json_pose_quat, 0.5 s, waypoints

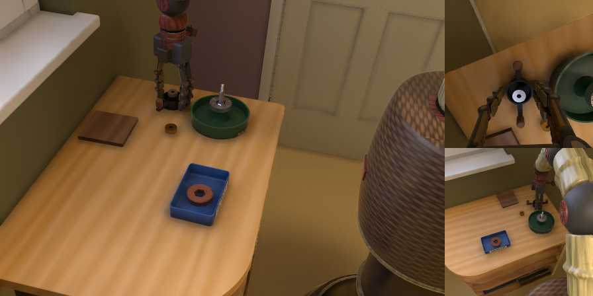R 715 -215 743, 0 0 -100, -96 29 0, 67. Base. Camera 349 854 1479, 15 -76 -63, -97 -25 7
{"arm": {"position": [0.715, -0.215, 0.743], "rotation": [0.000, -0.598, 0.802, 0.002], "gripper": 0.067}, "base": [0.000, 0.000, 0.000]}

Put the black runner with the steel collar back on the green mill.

{"arm": {"position": [0.715, -0.215, 0.744], "gripper": 0.048}}
